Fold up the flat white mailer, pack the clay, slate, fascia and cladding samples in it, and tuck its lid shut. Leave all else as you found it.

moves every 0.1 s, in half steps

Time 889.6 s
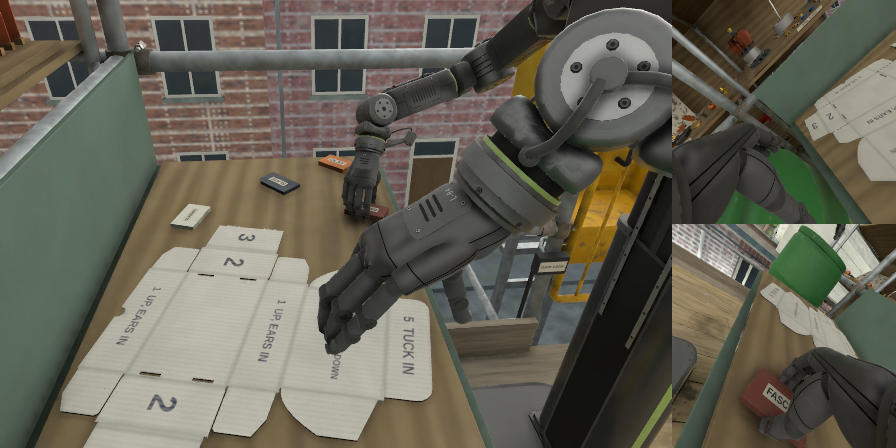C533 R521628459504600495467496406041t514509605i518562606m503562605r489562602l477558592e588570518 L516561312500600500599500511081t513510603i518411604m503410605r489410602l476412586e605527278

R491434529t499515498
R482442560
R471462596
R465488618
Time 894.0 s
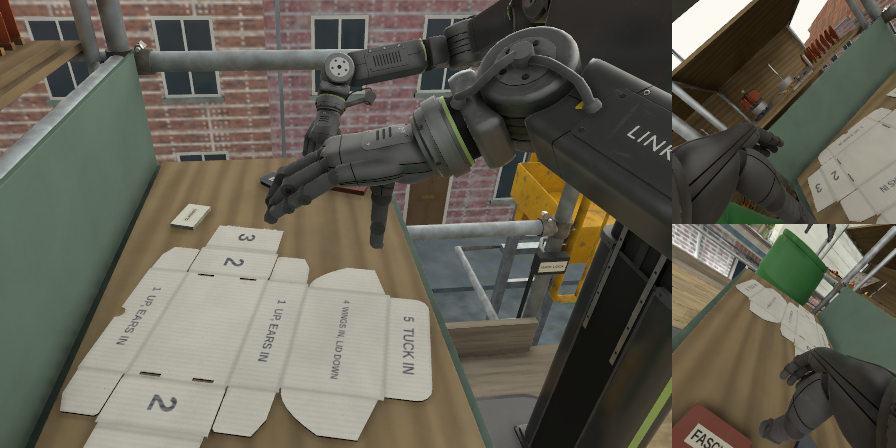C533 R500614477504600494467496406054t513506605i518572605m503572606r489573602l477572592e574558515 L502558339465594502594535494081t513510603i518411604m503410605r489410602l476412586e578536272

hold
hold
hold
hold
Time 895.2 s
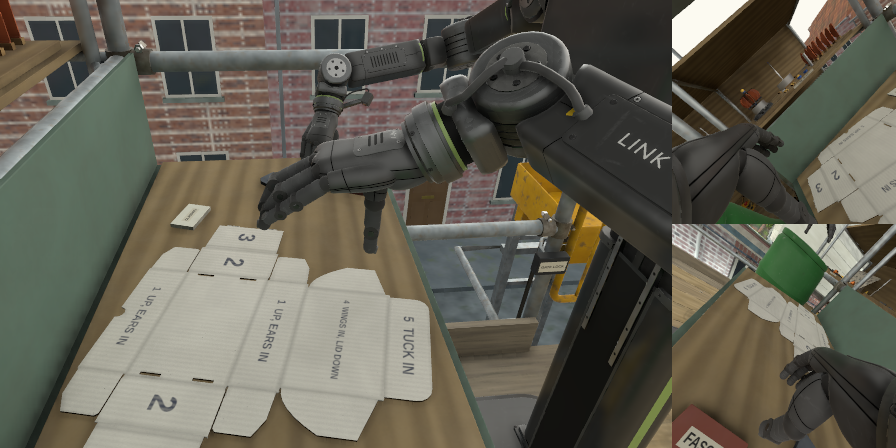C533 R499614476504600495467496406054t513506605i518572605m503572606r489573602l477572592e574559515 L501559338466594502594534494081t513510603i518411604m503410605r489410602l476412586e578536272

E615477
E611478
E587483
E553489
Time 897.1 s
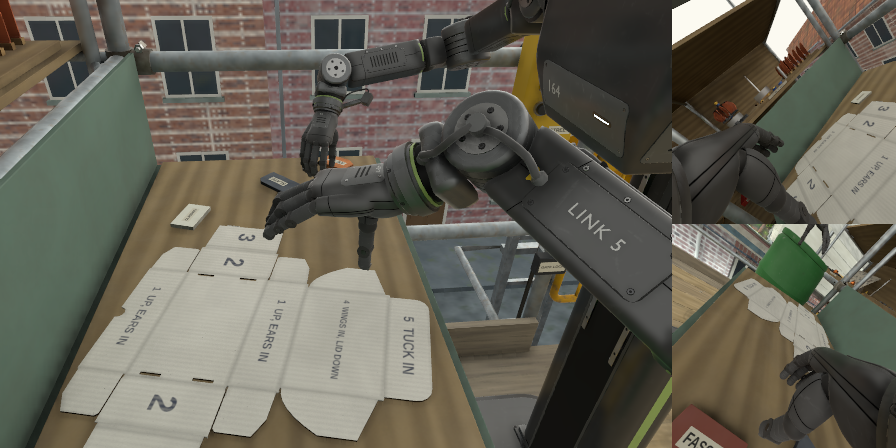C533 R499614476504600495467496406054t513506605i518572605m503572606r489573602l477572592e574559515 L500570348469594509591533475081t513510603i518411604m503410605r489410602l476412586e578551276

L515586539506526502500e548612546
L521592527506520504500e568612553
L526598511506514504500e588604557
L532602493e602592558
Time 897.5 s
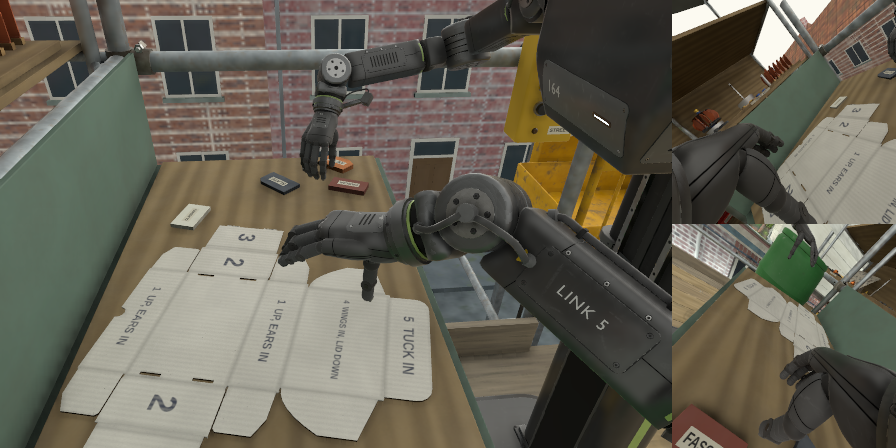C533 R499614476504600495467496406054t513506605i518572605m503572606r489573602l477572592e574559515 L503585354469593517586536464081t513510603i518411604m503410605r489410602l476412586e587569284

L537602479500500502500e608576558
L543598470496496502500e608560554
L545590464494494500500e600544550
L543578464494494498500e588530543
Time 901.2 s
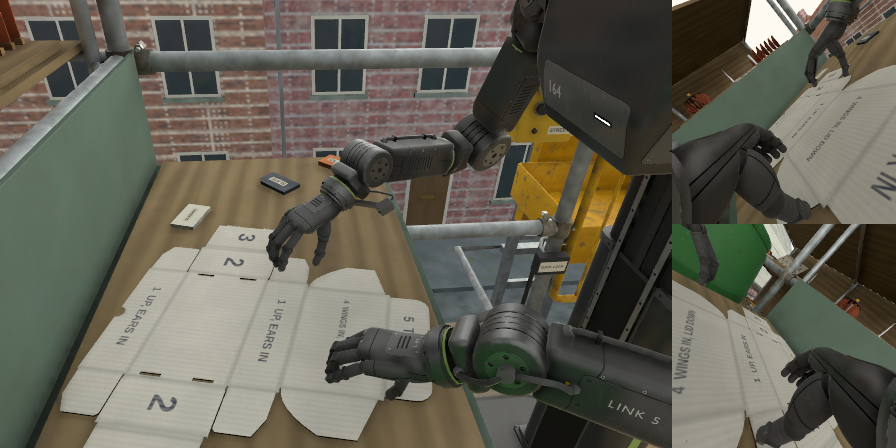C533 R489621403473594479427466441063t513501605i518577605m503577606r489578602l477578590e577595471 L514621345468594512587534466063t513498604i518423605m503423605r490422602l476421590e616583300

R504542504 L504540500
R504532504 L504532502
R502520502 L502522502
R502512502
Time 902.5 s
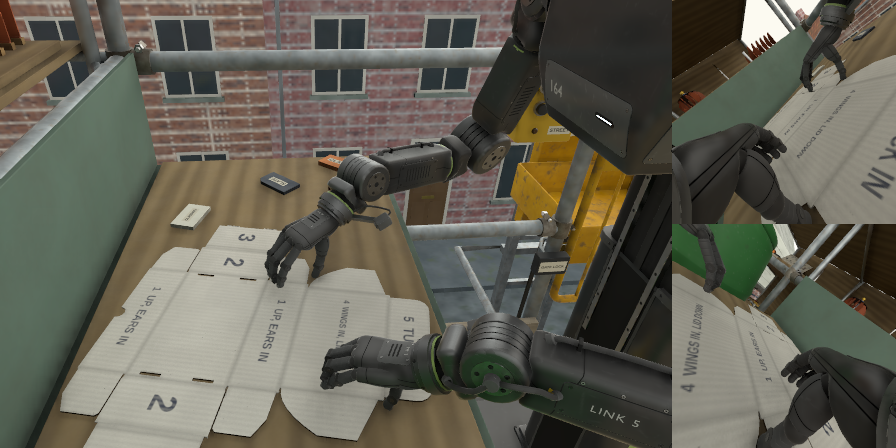C533 R489626400474594479428466440068t509497604i518577605m503577606r489578602l477578590e575596468 L512626347469594513588533465070t510505604i518423605m503423605r490422602l476421590e613585302

R525502481498494502500t506506501 L483502477500492502500t505492502
R535502479498492500500t507506501 L481502467500490502500t503491501
R545500472498490500500 L474502457500486502500t500490501
R553500464500488500500t507502500 L464502447500484502500t498491501
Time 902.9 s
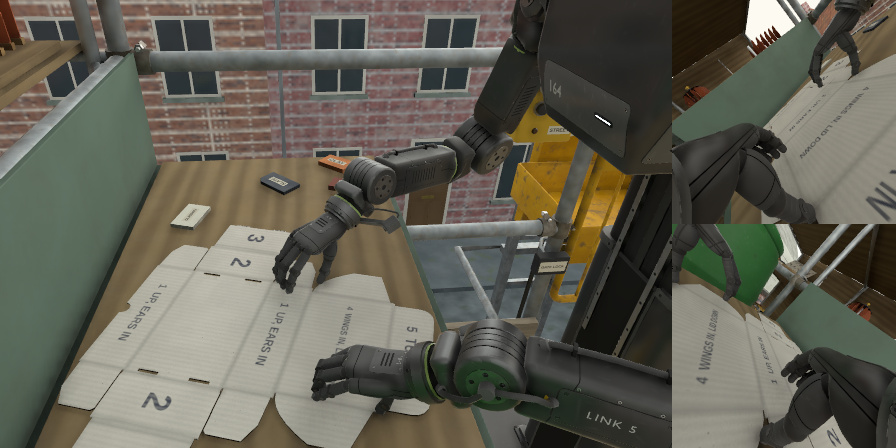C533 R493627396475594477430466437062t510503604i518577605m503577606r489578602l477578590e577596468 L509626342469594511589533469066t515501604i518423605m503423605r490422602l476421590e612585302

R566500454500486500500 L450502440500482502500t499492501
R572500445500482500500t508501500 L436502436500480502500
R577500433498480500500 L418502437500480502500t500493500
R575500423498478500500t508502501 L404502442500480502500t501494500
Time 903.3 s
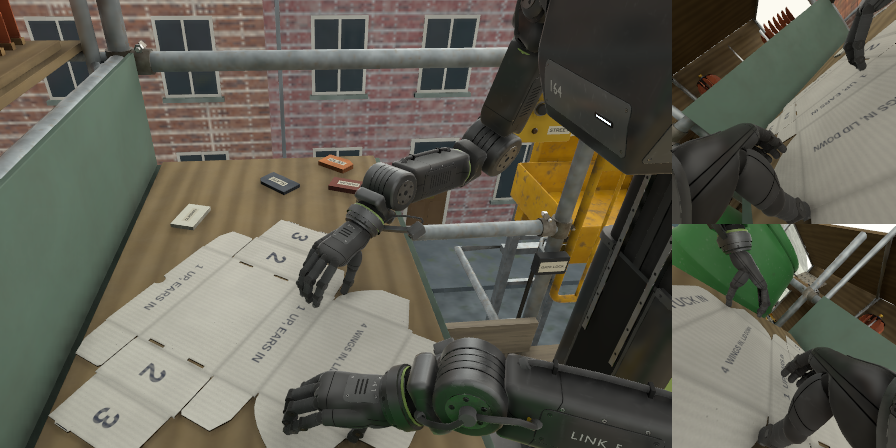C533 R504626388477594476437466430063t511501604i518577605m503577606r489578602l477578590e581597467 L500627332468594508592533478062t511498605i518423605m503423605r490422602l476421590e606586302

R569500419498480500500t508503501 L394502458500484502500
R559502418498480500500 L387502474500488502500t503497500
R547502422498484500500 L390500492t504498500
R535502429498486500500 L396500506t505498501
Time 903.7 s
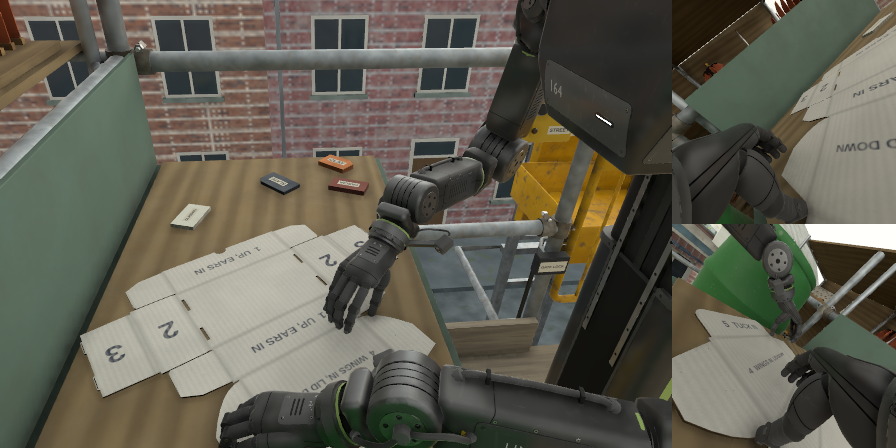C533 R514626376479594473445466424064t514501604i518577605m503577606r489578602l477578590e583598462 L483627326467594505593533485061t510496604i518423605m503423605r490422602l476421590e591587304

R522502441498490498500e481502475 L409500519t505499501
R514502450498492500500e477500481 L423500525500500502500t505499501
R509502462498494500500t504503501 L441502526500502502500
R505502472t502504501 L453502524t506499500
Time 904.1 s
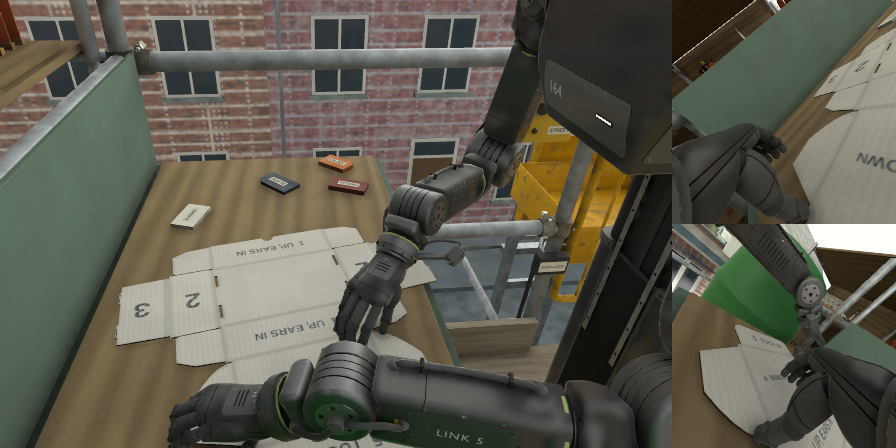C533 R517626367481594472449466421064t516501605i518577605m503577606r489578602l477578590e580598458 L469626329467594505593533485062t511497605i518423605m503423605r490422602l476421590e578587309

R503504480 L467502519502502502500
R503504484t501504500 L477502515
Rt501505500 L488500512
Rt501506500 L494500508t506499501
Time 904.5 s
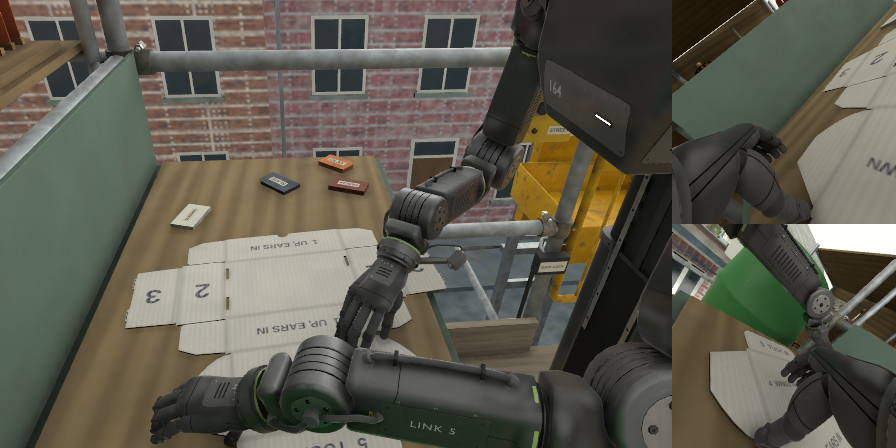C533 R518626365482594472450467420066t514499604i518577605m503577606r489578602l477578590e580598456 L465627331467594506593533484062t512498604i518423605m503423605r490422602l476421590e573586311

hold
Rt502508501
Rt502508501
Lt506500500
R502498504t502509501 L500490504
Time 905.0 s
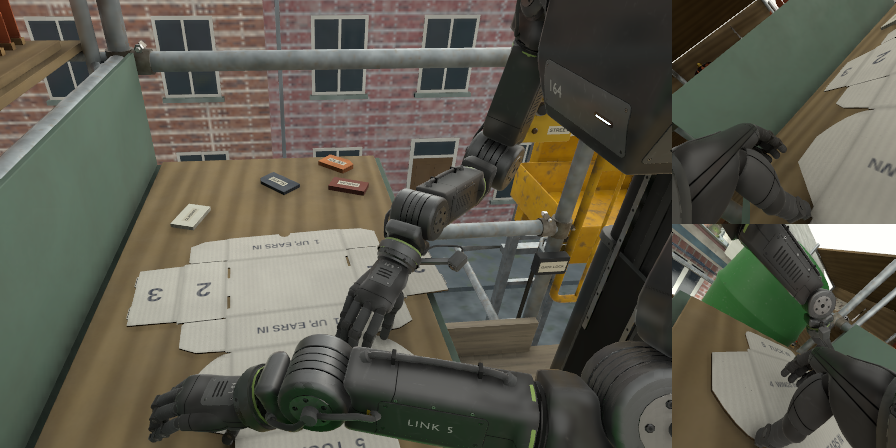C533 R518626364482594472450467420065t513499604i518577605m503577606r489578602l477578590e580598456 L464626331467594506593534484062t512498605i518423605m503423605r490422602l476421590e573586311

R503488516 L498468506
R497466520498502502500t501509501e491496522 L514448509500502502500
R487438514t499502500e467492519 L544436510500504502500t500501499
R458432500500506500500t498496500e436488502 L586444513500508500500t496501499
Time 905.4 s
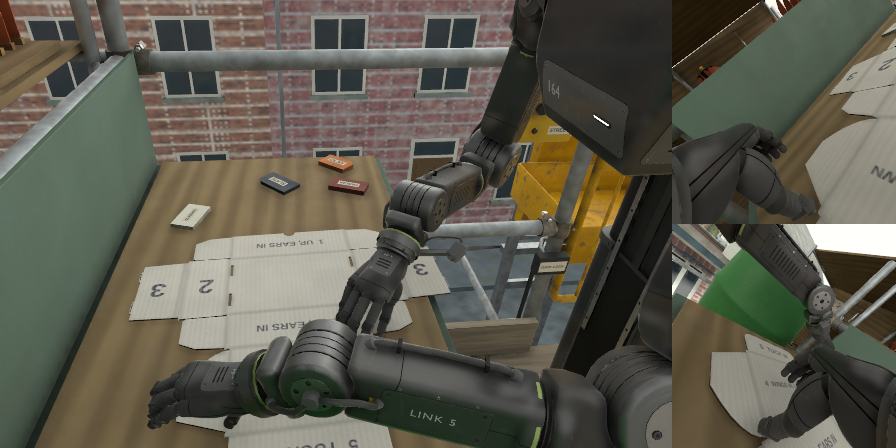C533 R517622366481594471449466421057t514508605i518577605m503577606r489578602l477578590e579598459 L466620332466594506592534483062t518498605i518423605m503423605r490422602l476421590e575586309

R412450487500510500500t498494500e403480484 L619464517500510500500t495501500
R375474477500514500500e391476464 L643484519500512500500
R353490472500516500500e394470448 L653496520500514500500
R347496472500518500500t500499499 L657498520500514500500t499500500
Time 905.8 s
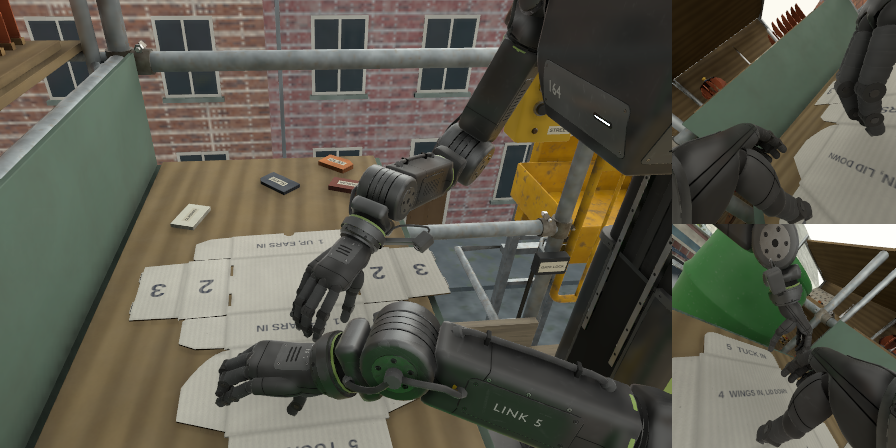C533 R500616363480594473444466424063t513502605i518577605m503577606r489578602l477578590e562594454 L487616335466594508591534478063t513499605i518423605m503423605r490422602l476421590e593587303

R347496470498518502500 L659500522500516498500e635472465
R347496472498518502500 L653500522500514498500e629464471
R347496470500518502500 L639498521500514498500e615458474
R353496472500516502500e399420430 L605498516e587462479
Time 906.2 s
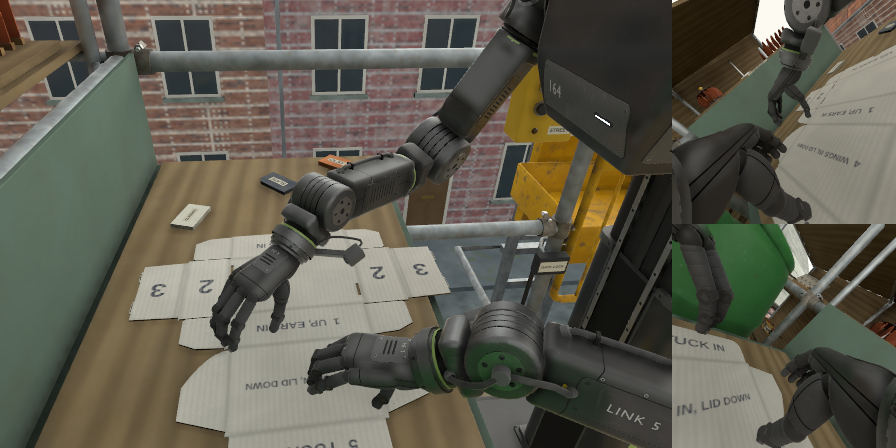C533 R474616358478594475437466430063t513501604i518577605m503577606r489578602l477578590e547586442 L512616338467594510589534471063t513499605i518423605m503423605r490422602l476421590e615582298

R367498475500514502500e398406440 L564498510e550476488
R397496484500512502500e418414455
R436496496e451442472 L510500504
hold
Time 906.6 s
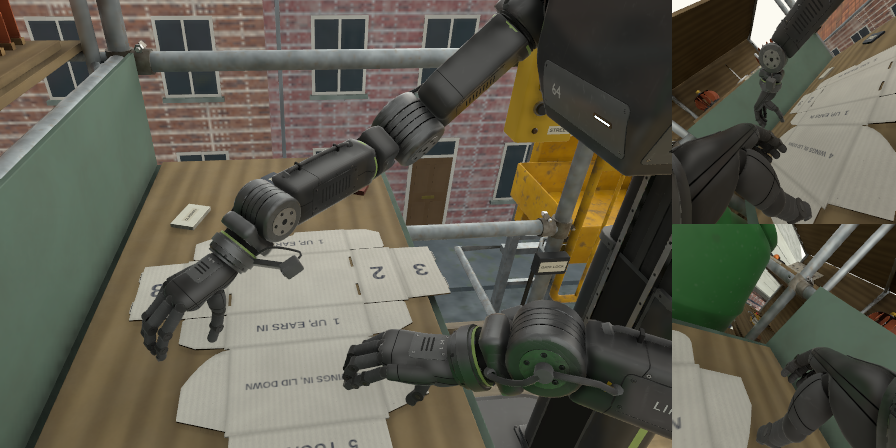C533 R455616354476594476432466435063t513501604i518577605m503577606r489578602l477578590e533573433 L519616340468594511589534469063t513499605i518423605m503423605r490422602l476421590e622579296

hold
hold
hold
hold
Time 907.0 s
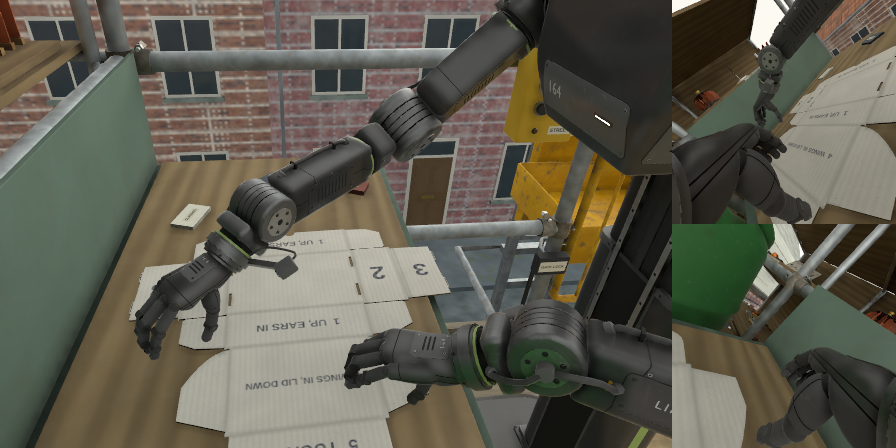C533 R454616354475594477432466435063t513501604i518577605m503577606r489578602l477578590e532572433 L520616340468594511589534469063t513499605i518423605m503423605r490422602l476421590e622579296

hold
hold
L502500504
hold
hold
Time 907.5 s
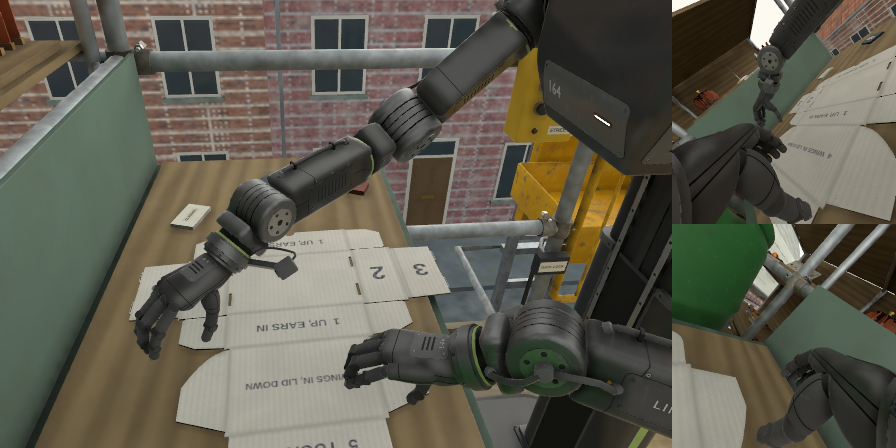C533 R454616354475594477432466435063t513501604i518577605m503577606r489578602l477578590e532572433 L520616340468594511589534469063t513499605i518423605m503423605r490422602l476421590e622579297

hold
R500522512500502500500e494494504 L494520506
R495546522500504500500e490490506 L488542510500502500500
R495556526e488488504 L486552511
R495550522e490488500 L488548512
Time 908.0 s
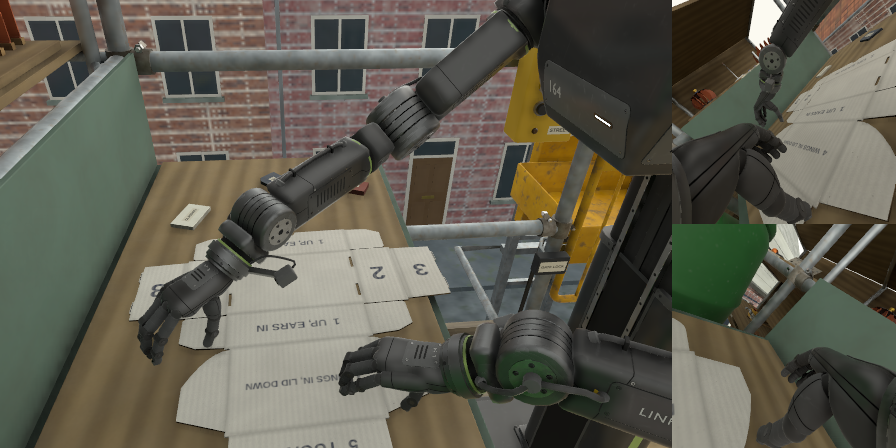C533 R454620356475594477431466436063t513501604i518577605m503577606r489578602l477578590e531571433 L518620341468594511589534468063t513499605i518423605m503423605r490422602l476421590e620581298

R503534514e494492500 L492536510
R510522510e498498504 L494526508
R520512509 L494514512500502500500
R524504511 L489506514
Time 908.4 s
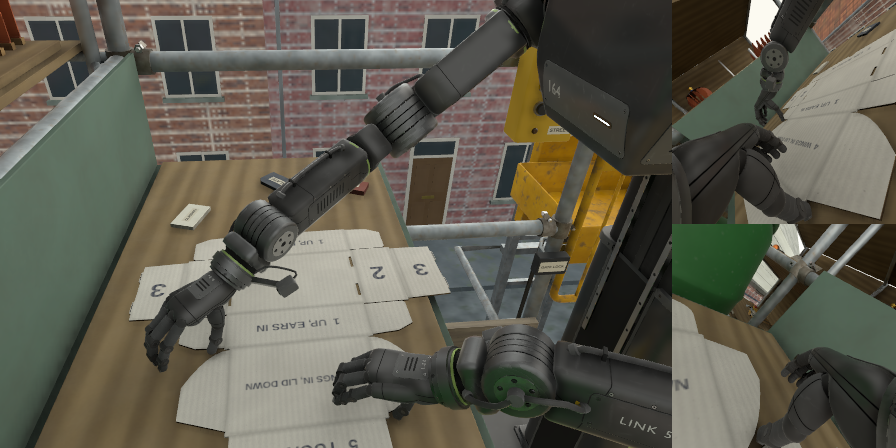C533 R454626358475594477431466436063t513501604i518577605m503577606r489578602l477578590e531571434 L516626342469594512589534468063t513499605i518423605m503423605r490422602l476421590e618583300

R517500517 L484502507500500502500
R507500522 L478502497500496502500
R501500526500502500500 L476502491t501496500
R497500528500504500500 L472502487500494500500
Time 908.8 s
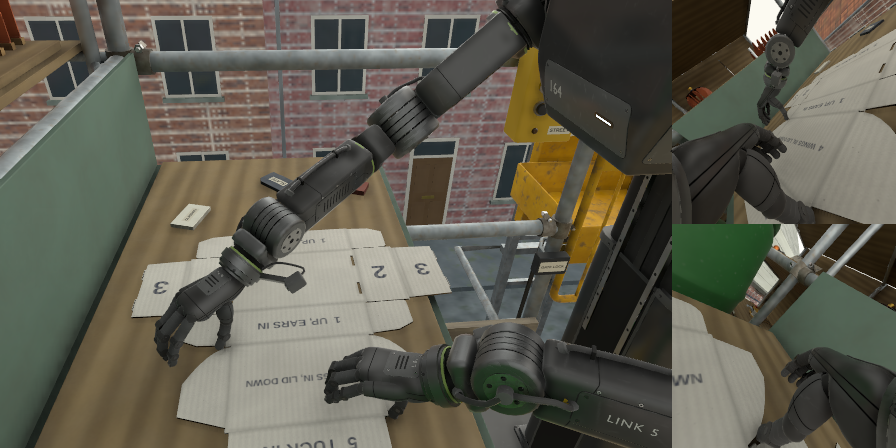C533 R456627361475594477431466436062t513503604i518577605m503577606r489578602l477578590e532573439 L513626342468594511589534469067t514503604i518423605m503423605r490422602l476421590e616584301

R495500532 L467502483500494500500t499493500
R494500540498506500500 L461502481500492502500t498494501
R496500552500506500500t499498501 L451500480500490502500t498495501
R500500562500508500500 L441500482500490502500t497495501
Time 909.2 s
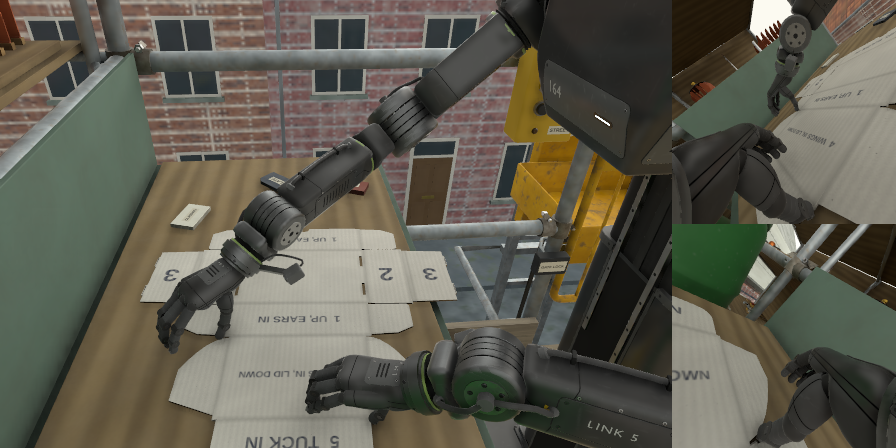C533 R455627367474594478429466439061t513504605i518577605m503577606r489578602l477578590e533575443 L507627339468594510590533472064t515499604i518423605m503423605r490422602l476421590e611586302

R501500576500508500500t499496500 L426500487500492502500t496495500
R505500586500510500500 L414502493500492502500
R510500598500512500500t500496499 L406500504
R518500605500512500500 L399500518
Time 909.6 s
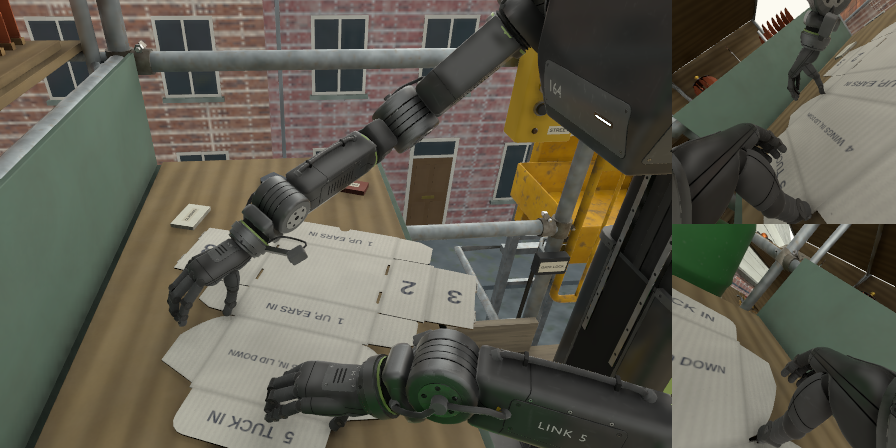C533 R455626378473594479426466442062t512502605i518577605m503577606r489578602l477578590e536578455 L496627337468594509591533476063t513498604i518423605m503423605r490422602l476421590e600588305

R528502609500512500500 L397502534500500502500
R536502611500512500500 L398500548500504502500
R546502614500512500500 L402500562500506502500
R552502612500510500500 L407500575500508502500
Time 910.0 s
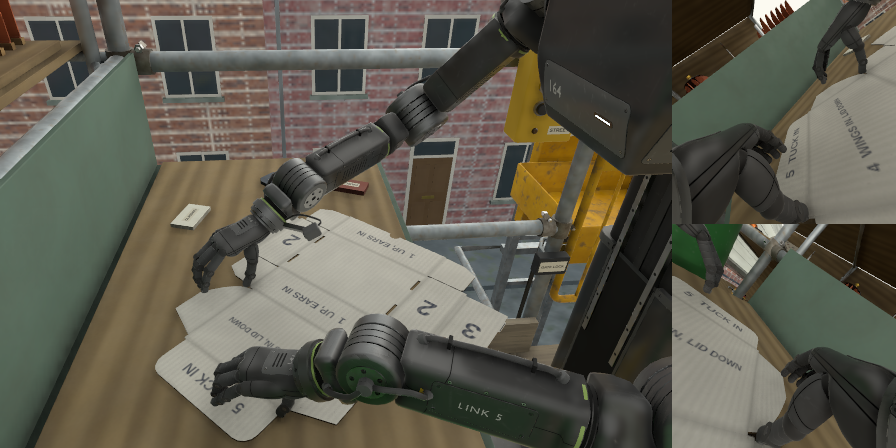C533 R460626398472594481422466448063t513501605i518577605m503577606r489578602l477578590e544581470 L477627344468594509591533475063t510498604i518423605m503423605r490422602l476421590e583590311

R558500604500510500500 L415500585500510502500t502497501
R562500596500508500500 L426500591500512502500t503497501
R561500584500508500500 L438500592500512502500t504497501
R559502574500506500500t499498499 L451502588500512502500t505497501
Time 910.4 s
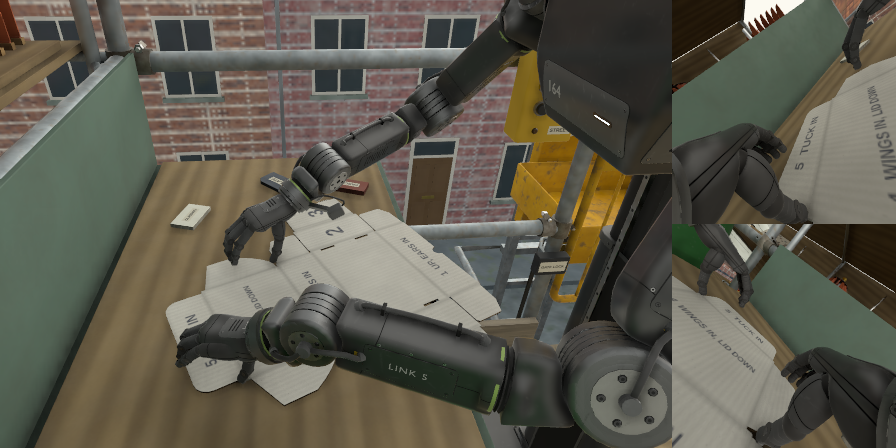C533 R470626414471594483419466452064t513501605i518577605m503577606r489578602l477578590e555582484 L464627358469594511589533469063t509498604i518423605m503423605r490422602l476421590e568588321

R554500562500506500500 L463500581500510502500t506497501
R550502554 L471502575502510502500
R544500544500504500500 L478502565502508502500t507497501
R539500535t500499500 L484502555502506502500
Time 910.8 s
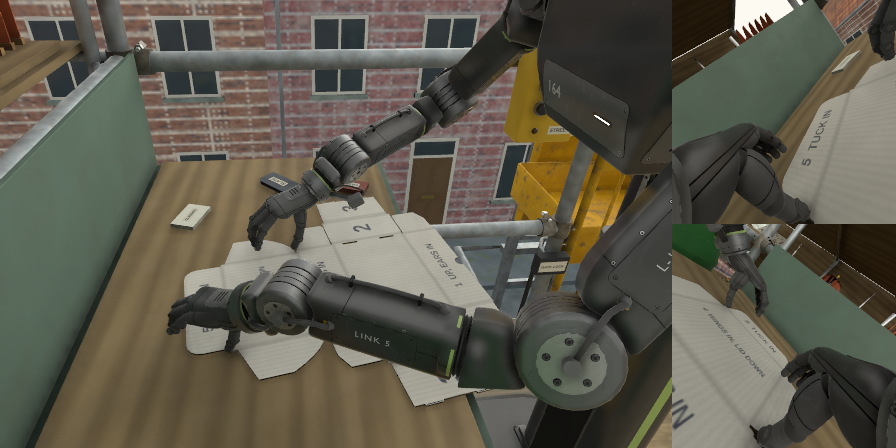C533 R478626424470594484418466454064t512500604i518577605m503577606r489578602l477578590e564581492 L458627370470594513587533464063t510498605i518423605m503423605r490422602l476421590e560586329

R531500527 L488502544500504502500
R523500519500502500500t501500501 L493502534502504502500t506498500
R517500515 L497502526
R516500511 L497502520502502502500
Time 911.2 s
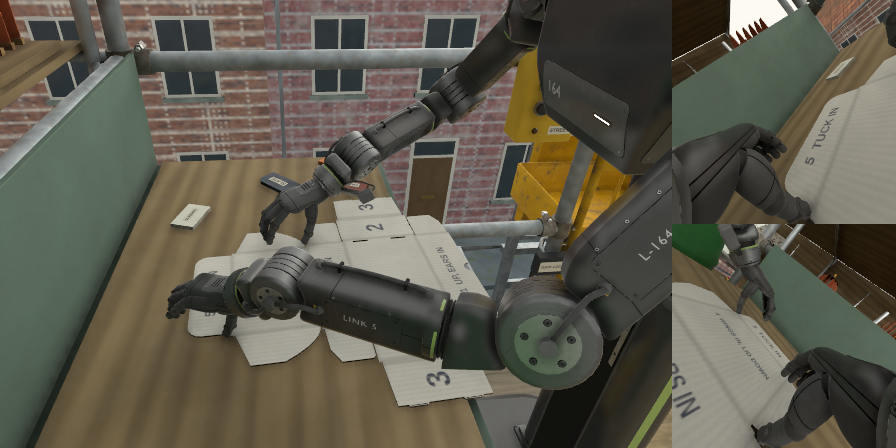C533 R482626428470594484417466455063t512501604i518577605m503577606r489578602l477578590e569580496 L456626376470594513586533462062t512498605i518423605m503423605r490422602l476421590e557585333

L499502514
hold
Lt505499500
hold
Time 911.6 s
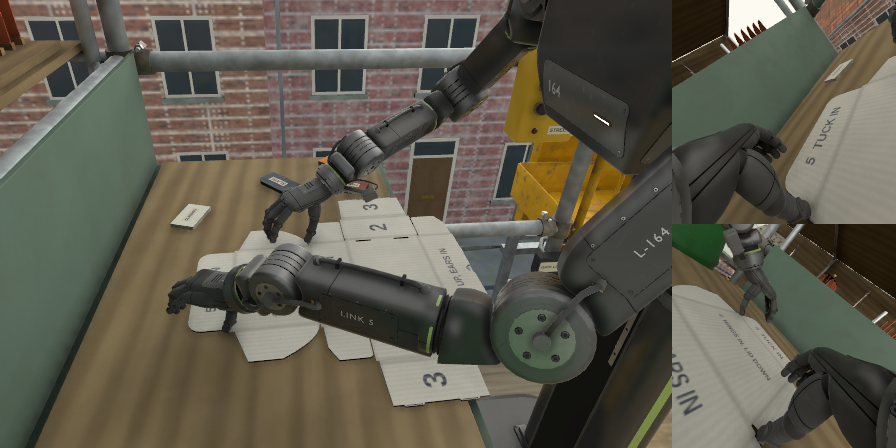C533 R483626429470594484417466455063t512502605i518577605m503577606r489578602l477578590e570579497 L456627378469594514586534461062t513498604i518423605m503423605r490422602l476421590e557585334

Rt501498499
hold
R500500504 L506502502t505500500
R498500512500504500500 L510502506502500500500
R497500516t501499500 L508502508
R497500514 L502500510
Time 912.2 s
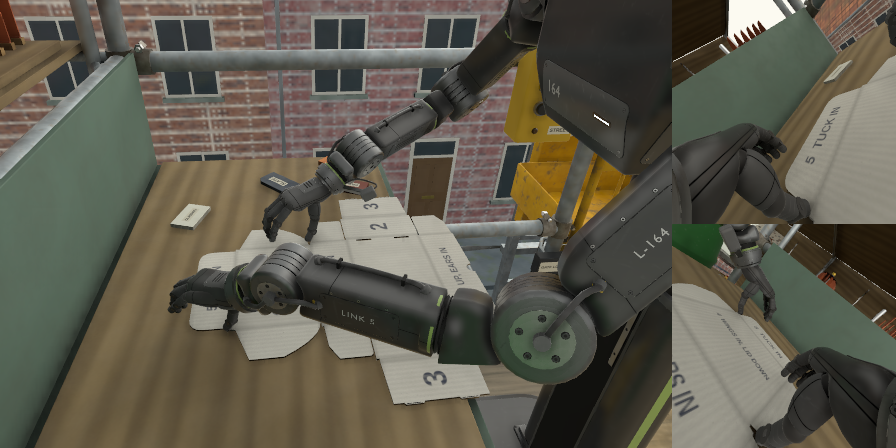C533 R483627430470594485416466457064t514500604i518577605m503577606r489578602l477578590e570579497 L456627379469594514586534461061t513497604i518423605m503423605r490422602l476421590e557585334

R498500508500502502500 L498500510t505502500
R498500504 Lt504502500
Rt499501501
hold
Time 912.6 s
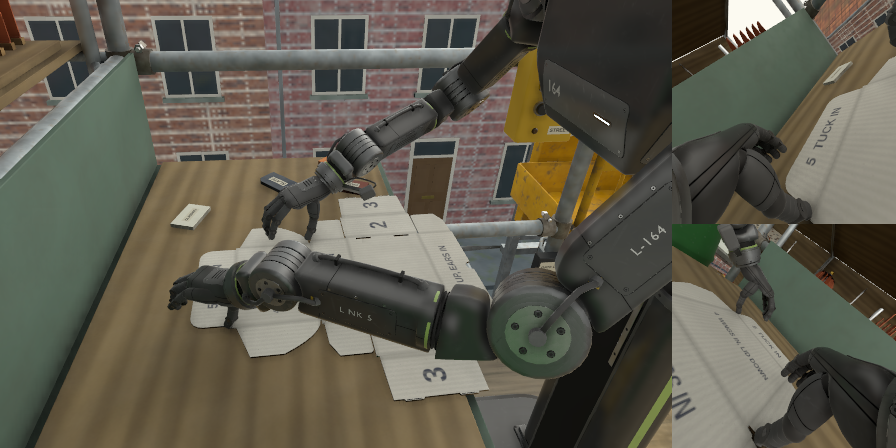C533 R483626431469594485416466457065t514500604i518577605m503577606r489578602l477578590e570579497 L455626380470594514586534461063t513499604i518423605m503423605r490422602l476421590e556585335

Rt498502501
hold
Rt498503500 L504502500500500500500t503500501
R504502504 L510502500
R506502508500502500500t497503500 L516502503500502500500
R502502510 L512502506
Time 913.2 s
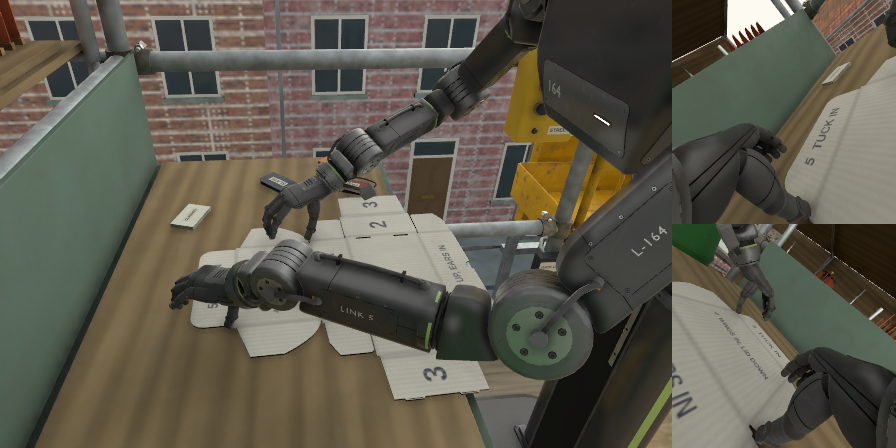C533 R483626432470594485416466458063t514502605i518577605m503577606r489578602l477578590e571579498 L456626381470594514585533460062t513497605i518423605m503423605r490422602l476421590e557585335

R498500510t497502500 L502502508
R496500508500502502500t497501499 L494502510t504504499
R496500506 L492502508
Rt499500499 L494502504
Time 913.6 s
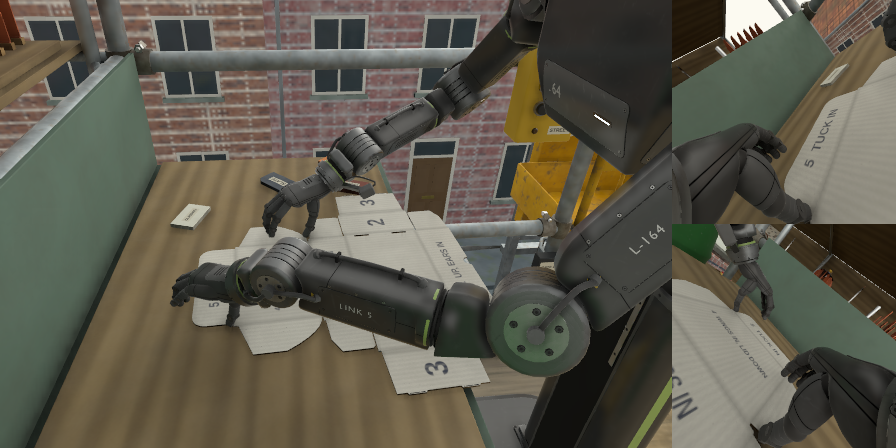C533 R482627434469594485416466459062t511503604i518577605m503577606r489578602l477578590e571579498 L456626382470594514585533459065t512501604i518423605m503423605r490422602l476421590e556584336

hold
Lt505498500
Lt504497501
Rt501499501
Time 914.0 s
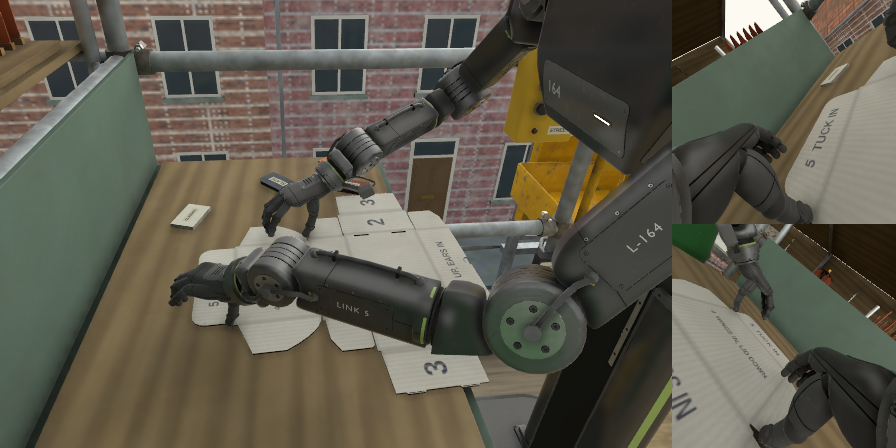C533 R482627434469594485416466459062t511502604i518577605m503577606r489578602l477578590e571579498 L455626382470594514585533459066t513501604i518423605m503423605r490422602l476421590e555584336

Lt504497501
Lt504496501
Rt502499500
R500500494 L498502498502498502500t504495500
R500500490500498500500 L492502494
R501500484t502499500 L486502491t503495500
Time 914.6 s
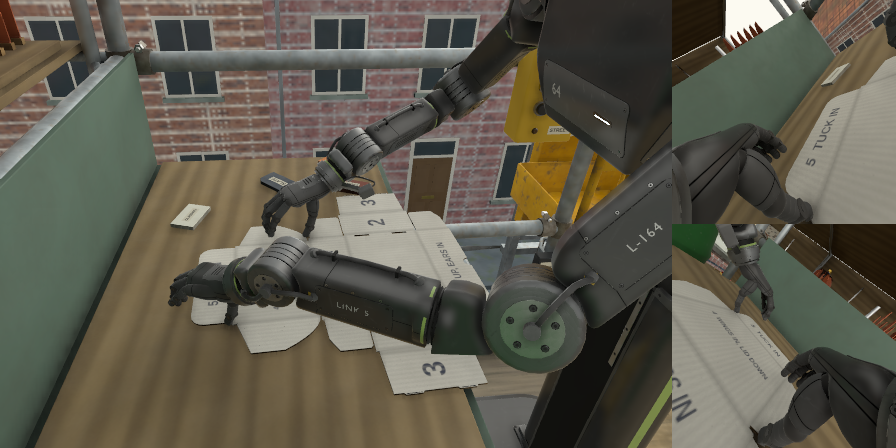C533 R482626433469594485416466459064t511501604i518577605m503577606r489578602l477578590e571579498 L455626382470594514585533460063t514499604i518423605m503423605r490422602l476421590e555584336

R501500482498496500500 L486502489
R503500482t503501501 L486500489500498502500
R503500484500496500500t504501501 L488500490500496502500t499498501
R500502488500498500500t505502501 L490500492t498499501
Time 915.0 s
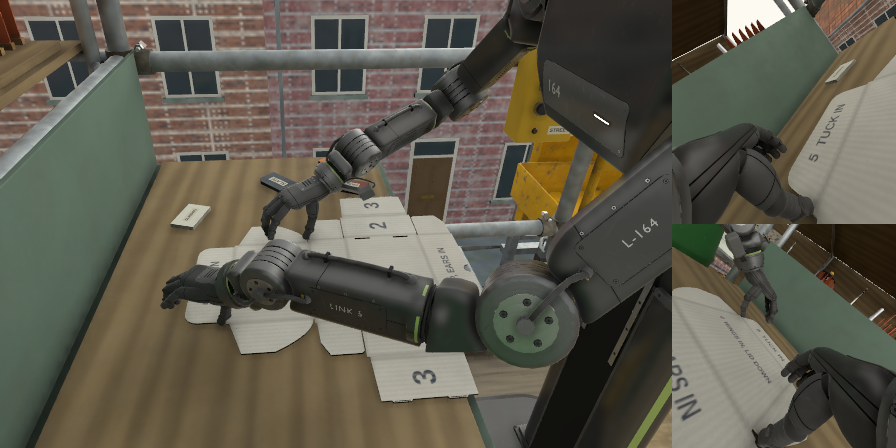C533 R482626431470594484416466457064t510501605i518577605m503577606r489578602l477578590e570579497 L452627381469594514585534461061t516496605i518423605m503423605r490422602l476421590e553583336

R500502492 Lt497500500
Rt505502500
L500500496500500500500t496500500
Rt506502500 Lt496501500
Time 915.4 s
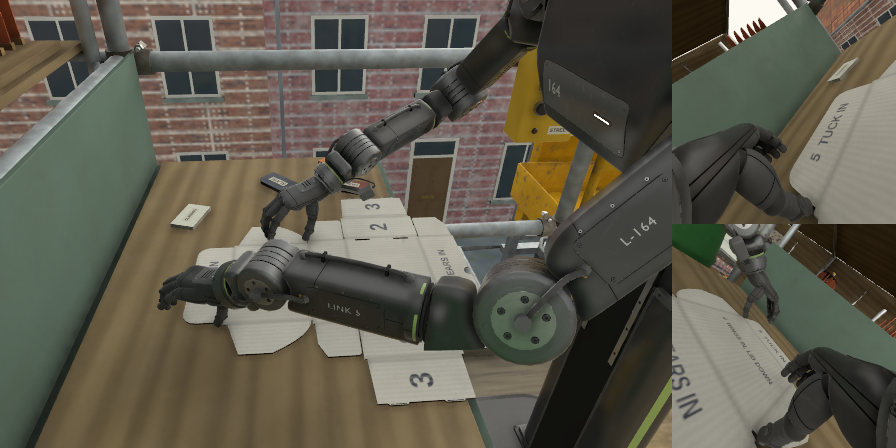C533 R482626430470594485417466456063t512501604i518577605m503577606r489578602l477578590e569579497 L452627380469594514586534462061t515496605i518423605m503423605r490422602l476421590e553582337

Lt495501500
hold
R502492498 L502492496t496502500
R502478502 L502476492
R500456504 L502456492t499502499
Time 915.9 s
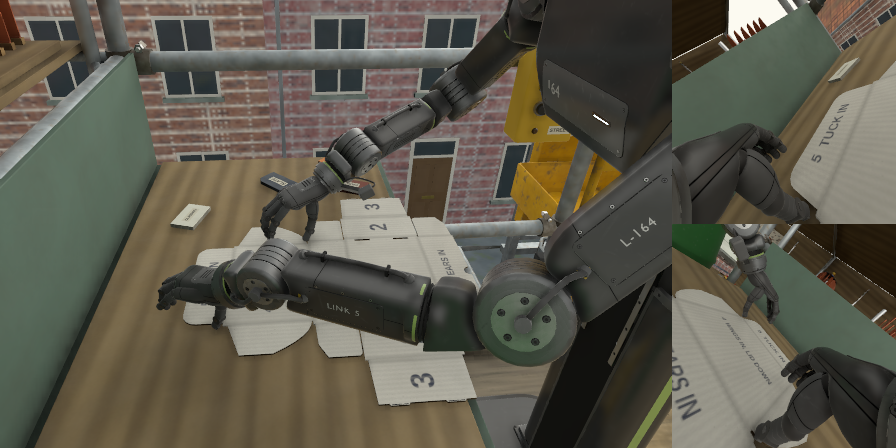C533 R482625430470594484417466456062t516502605i518577605m503577606r489578602l477578590e569579497 L451626380469594514586534461063t511498605i518423605m503423605r490422602l476421590e553582336

R502436506t498500500 L502436492t502500500
R502438504t497499500 L504438494
R502458502t497499500 L502456496
R502480500t498499500
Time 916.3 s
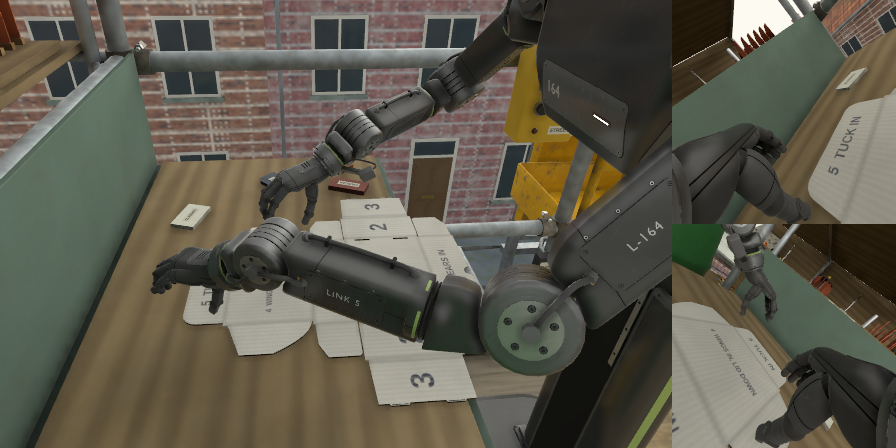C533 R482617431470594484417466457063t514502605i518577605m503577606r489578602l477578590e568575501 L452617379469594514586534461063t512498605i518423605m503423605r490422602l476421590e553582334

hold
hold
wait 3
R502498498 L504498498
R502498496 L504498496
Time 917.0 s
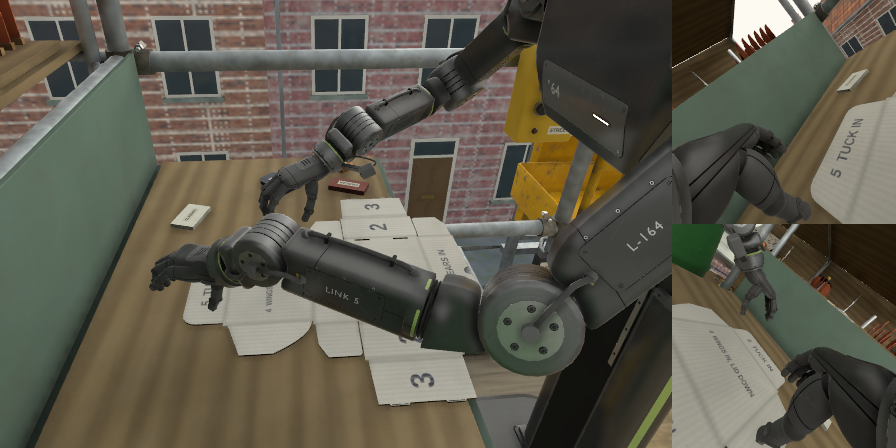C533 R482616431470594484417466457063t513501605i518577605m503577606r489578602l477578590e568575501 L451616379469594514586534461063t512498605i518423605m503423605r490422602l476421590e553582334

hold
hold
hold
hold
R502494500 L502494500
